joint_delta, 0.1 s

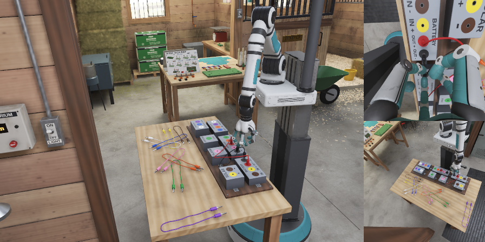R joints -53 33 131 0 17 98, 286 305 144, 0 0 -100, 71 -71 0, 29, tips 0 -7 139, 26 -9 109, 18 25 147, -18 25 147, -26 -9 108. Torso joints 882. Base. Camera 621 1569 891, 0 -91 -42, -100 3 -5

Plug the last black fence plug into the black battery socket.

R500500500500500500512t500480506i500500500m500500500r500500500l501500500 B500500500
